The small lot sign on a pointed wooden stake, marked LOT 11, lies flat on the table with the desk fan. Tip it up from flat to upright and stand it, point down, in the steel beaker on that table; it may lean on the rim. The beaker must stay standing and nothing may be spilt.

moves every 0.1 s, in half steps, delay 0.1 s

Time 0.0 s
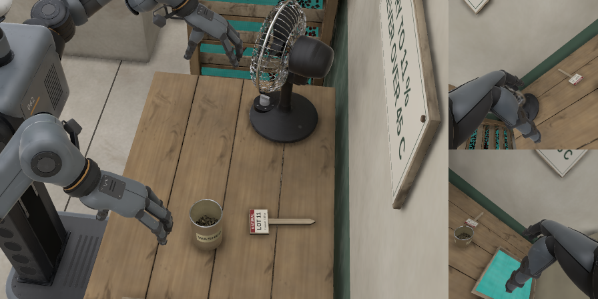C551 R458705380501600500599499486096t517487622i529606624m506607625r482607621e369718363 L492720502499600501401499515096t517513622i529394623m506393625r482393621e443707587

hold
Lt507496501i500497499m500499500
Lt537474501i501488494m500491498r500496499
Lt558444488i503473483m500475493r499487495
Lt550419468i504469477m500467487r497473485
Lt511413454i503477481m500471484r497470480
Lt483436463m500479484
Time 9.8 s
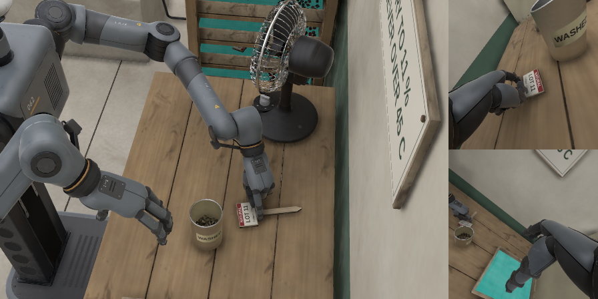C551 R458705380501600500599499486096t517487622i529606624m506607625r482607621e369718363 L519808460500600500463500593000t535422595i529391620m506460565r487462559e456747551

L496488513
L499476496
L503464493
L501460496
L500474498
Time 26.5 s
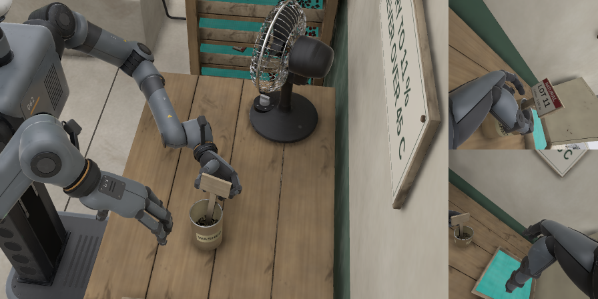C551 R458705380501600500599499486096t517487622i529606624m506607625r482607621e369718363 L493777442472489405408474530023t517482609i526428609m506457570r487459562e433776569

L518482566t500505502i500493501r500501505
L519470570t500513509i501486508
L518460566i501491508m500500501
L514458552500502498500i500493506
L510464535
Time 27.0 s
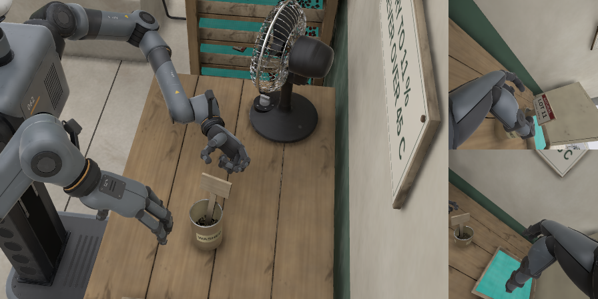C551 R458705380501600500599499486096t517487622i529606624m506607625r482607621e370718363 L498769460472489405408474530039t517492617i527417617m506457574r487460566e438758585

L505478517500500500500
hold
hold
hold
hold
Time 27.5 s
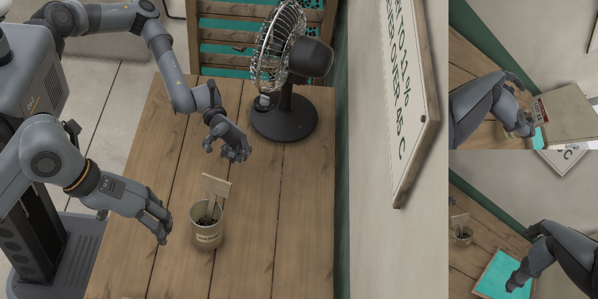C551 R458705380501600500599499486096t517487622i529606624m506607625r482607621e369718363 L498766462472489405408474530040t517493617i527415618m506457574r487460566e438754587

hold
hold
hold
hold
hold
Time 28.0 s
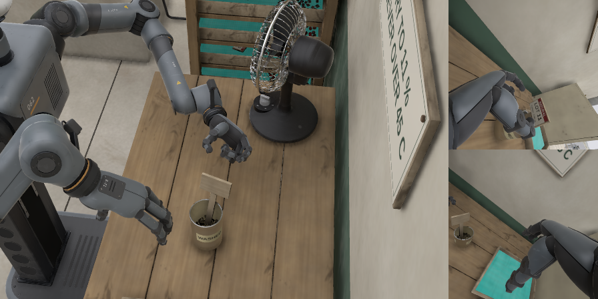C551 R458705380501600500599499486096t517487622i529606624m506607625r482607621e369718363 L498766462472489405408474530040t517493617i527415618m506457574r487460566e438754587

hold
hold
hold
hold
hold
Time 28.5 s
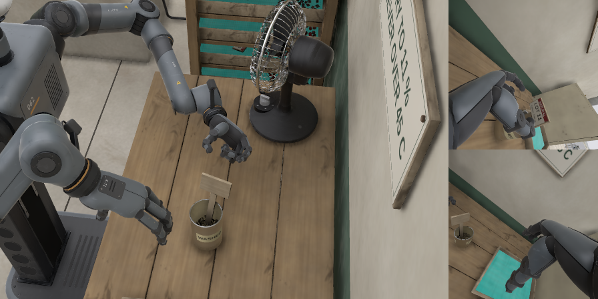C551 R458705380501600500599499486096t517487622i529606624m506607625r482607621e369718363 L498766462472489405408474530040t517493617i527415618m506457574r487460566e438754587

hold
hold
hold
hold
hold
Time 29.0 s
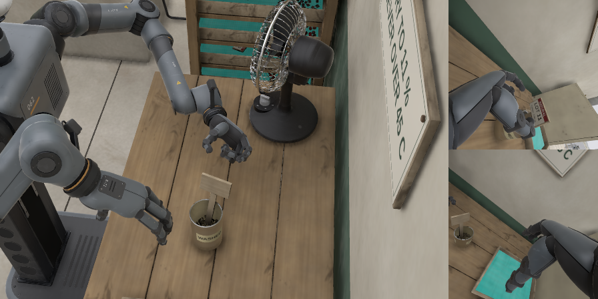C551 R458705380501600500599499486096t517487622i529606624m506607625r482607621e369718363 L498766462472489405408474530040t517493617i527415618m506457574r487460566e438754587

done
